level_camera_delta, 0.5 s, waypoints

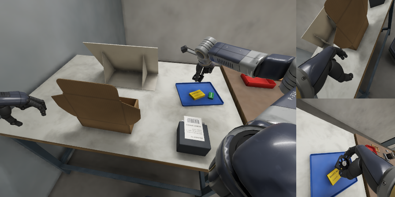R 288 431 605, 0 100 0, 59 0 81, 45, tips 15 15 124, 24 76 125, 7 75 125, -10 41 57, -22 41 52. L -445 399 296, 0 100 0, -73 0 -69, 61, tips 15 -9 124, 24 -84 125, 6 -84 125, -10 -40 66, -21 -39 59. Base. Head -26 45. Camera 1333, 0 71 71, 100 0 0

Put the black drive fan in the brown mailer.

R442497449500425501485t501514498i500493499m500492498r500501499l500500500 L500500500t500500500i500500499m500500500r500500500l500500499 B500500500
